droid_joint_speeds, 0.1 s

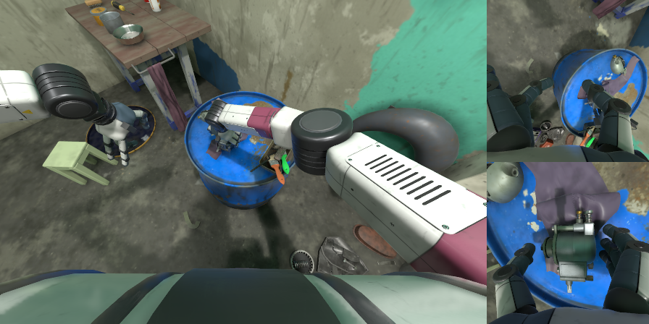R joints 106 -12 73 39 66 53 -6, 782 87 60, 35 4 -94, -31 -94 -15, 106, tips 0 -63 145, 23 61 146, 0 61 147, -23 61 146. L joints 143 64 57 118 66 63 33, 658 339 238, 33 7 -94, 84 -47 26, 45, tips 0 32 145, 23 -103 129, 0 -31 146, -23 -100 131. Torso joints 10. Camera 330 0 663, 47 0 -88, 1 -100 0

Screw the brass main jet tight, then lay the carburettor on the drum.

[0.06, 0.08, -0.01, 0.20, -0.03, 0.05, 0.12, 0.16, 0.000, 0.000, 0.000, 0.000, 0.000, 0.000, 0.000, 0.000, 0.000, 0.000, 0.000, 0.000, 0.00, 0.00, 0.00, 0.00, 0.00, 0.00, 0.00, 0.64, 0.000, 0.000, 0.000, 0.000, 0.000, 0.000, 0.000, 0.000, 0.000, 0.000, 0.000, 0.000, 0.000]
